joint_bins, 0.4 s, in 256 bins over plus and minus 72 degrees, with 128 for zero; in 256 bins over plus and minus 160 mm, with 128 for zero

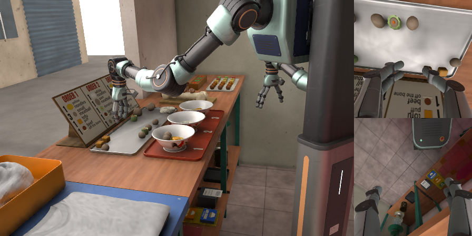R joints -2 -4 117 -4 -114 -92, 389 -223 917, 0 0 -100, 0 100 0, 126, tips 0 -75 146, 12 74 147, -12 74 147. L joints 30 33 67 26 -93 -54, 561 508 943, 10 6 -99, -75 66 -3, 38, tips 0 28 146, 12 -26 147, -12 -27 147. Torso joints 821. Base. Camera -708 861 1380, 84 -42 -33, -47 -88 -5

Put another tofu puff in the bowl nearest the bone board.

128 128 128 128 128 128 255 128 128 128 128 128 128 128 128 128 133 133 106 128 145 109 76 128 128 128 128 128 128 128 128 128 128 128 128 128
